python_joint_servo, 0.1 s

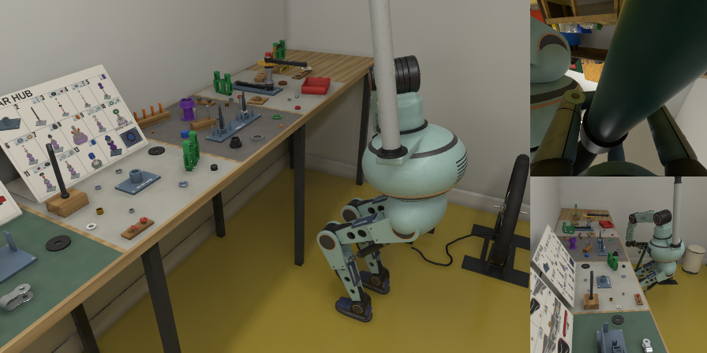R joints 58 96 67 -36 94 104, -86 -344 570, -93 36 1, -31 -82 49, 0, tips 0 -10 141, 1 0 141, -8 -4 139. Torso joints 160. Base. Camera -497 1320 1428, 53 -69 -50, -81 -59 -4
arm.servo_j([1.019, 1.670, 1.162, -0.633, 1.643, 1.823])
arm.gripper.move(0.000)
arm.move_thumb(0.000, -0.010, 0.141)
arm.move_index(0.001, 0.000, 0.141)
arm.move_middle(-0.008, -0.004, 0.139)
torso.move(0.160)
base.move(0.000, 0.000, 0.000)

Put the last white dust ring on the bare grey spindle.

arm.servo_j([1.034, 1.679, 1.136, -0.555, 1.679, 1.818])
arm.gripper.move(0.016)
arm.move_thumb(0.000, 0.006, 0.131)
arm.move_index(-0.022, -0.014, 0.121)
arm.move_middle(0.015, -0.010, 0.124)
